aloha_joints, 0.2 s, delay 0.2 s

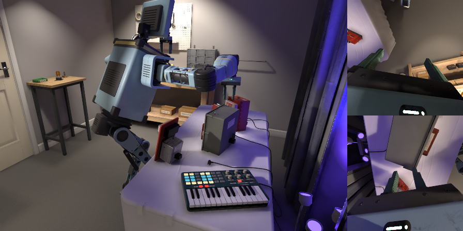R joints 107 93 -69 113 -89 108 154, 349 -529 268, -9 -12 -99, -72 70 -2, 37. L joints 145 38 -78 98 119 -114 69, 427 189 477, 0 0 -100, 0 100 0, 110. Torso joints 412. Base. Camera -639 -1235 597, 59 72 -36, 78 -63 1
[2.534, 0.666, -1.363, 1.712, 2.085, -1.996, 1.202, 1.00, 1.865, 1.622, -1.197, 1.978, -1.557, 1.887, 2.691, 0.34, 0.412, 0.000, 0.000, 0.000]

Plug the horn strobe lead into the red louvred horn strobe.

[2.532, 0.667, -1.364, 1.709, 2.082, -1.996, 1.197, 1.00, 1.865, 1.617, -1.197, 1.976, -1.558, 1.889, 2.693, 0.34, 0.412, -0.100, -0.048, -0.130]
